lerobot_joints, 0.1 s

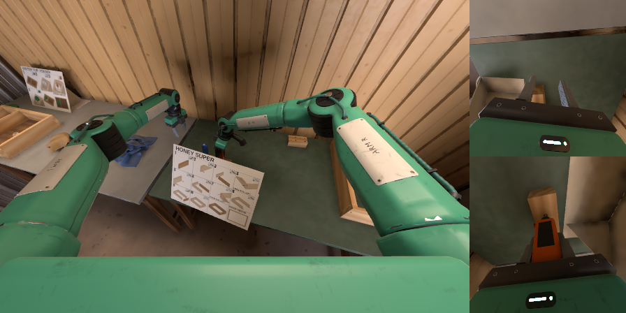R joints 90 2 -122 65 -69 46 161, 678 80 965, 7 27 -96, -96 27 1, 42. L joints 77 20 -86 35 83 -80 75, 804 299 986, -1 1 -100, 87 -49 -1, 48. Torso joints 791. Base. Head 0 50. Camera 136 1 1577, 64 0 -77, 0 -100 0
{"right_j1.pos": 89.8, "right_j2.pos": 2.2, "right_j3.pos": -121.6, "right_j4.pos": 64.5, "right_j5.pos": -69.2, "right_j6.pos": 46.0, "right_j7.pos": 160.8, "right_grip.pos": 38, "left_j1.pos": 77.1, "left_j2.pos": 20.4, "left_j3.pos": -86.2, "left_j4.pos": 35.1, "left_j5.pos": 83.2, "left_j6.pos": -80.0, "left_j7.pos": 75.5, "left_grip.pos": 44, "t1.pos": 791.3, "forward.pos": 0.0, "left.pos": 0.0, "turn_left.pos": 0.0, "pan.pos": -0.1, "tilt.pos": 50.0}

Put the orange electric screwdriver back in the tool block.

{"right_j1.pos": 89.8, "right_j2.pos": 2.1, "right_j3.pos": -121.6, "right_j4.pos": 64.5, "right_j5.pos": -69.2, "right_j6.pos": 46.1, "right_j7.pos": 160.8, "right_grip.pos": 62, "left_j1.pos": 77.1, "left_j2.pos": 20.5, "left_j3.pos": -86.2, "left_j4.pos": 35.2, "left_j5.pos": 83.2, "left_j6.pos": -80.0, "left_j7.pos": 75.5, "left_grip.pos": 44, "t1.pos": 791.4, "forward.pos": 0.0, "left.pos": 0.0, "turn_left.pos": 0.0, "pan.pos": -0.1, "tilt.pos": 50.0}
